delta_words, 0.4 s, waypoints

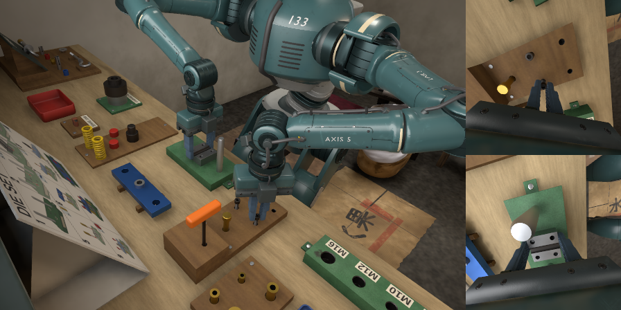R -48 528 703, 1 100 0, 73 0 68, 56. L 90 524 483, 0 100 0, 99 0 14, 12. Base. Camera 573, 4 61 79, 100 -7 0

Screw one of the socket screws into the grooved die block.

R tipaway 0 open 10 L right 0 tipaway 0 close 12 B500500500
